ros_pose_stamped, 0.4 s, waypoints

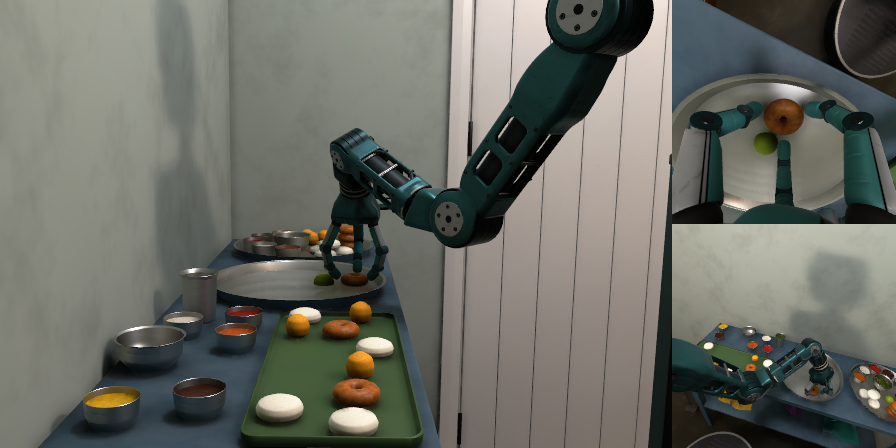R 407 -365 34, 0 -1 -100, 5 100 -1, 59, tips 0 -37 153, 32 18 153, -33 19 153. Base. Camera 343 953 323, 8 -99 -15, -100 -8 1
pose: {position: {x: 0.4066, y: -0.3648, z: 0.0336}, orientation: {x: -0.027, y: -1.000, z: 0.003, w: 0.001}}
gripper: {position: 0.0586}
thumb: {thumb_x: 0.0000, thumb_y: -0.0373, thumb_z: 0.1528}
index: {index_x: 0.0320, index_y: 0.0185, index_z: 0.1527}
middle: {middle_x: -0.0333, middle_y: 0.0192, middle_z: 0.1526}
base: {forward: 0.0000, left: 0.0000, turn_left: 0.000}

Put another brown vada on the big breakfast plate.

pose: {position: {x: 0.4074, y: -0.3150, z: 0.0650}, orientation: {x: 0.022, y: -1.000, z: -0.001, w: 0.000}}
gripper: {position: 0.0657}
thumb: {thumb_x: 0.0000, thumb_y: -0.0412, thumb_z: 0.1528}
index: {index_x: 0.0349, index_y: 0.0200, index_z: 0.1527}
middle: {middle_x: -0.0357, middle_y: 0.0207, middle_z: 0.1525}
base: {forward: -0.0002, left: 0.0000, turn_left: 0.000}
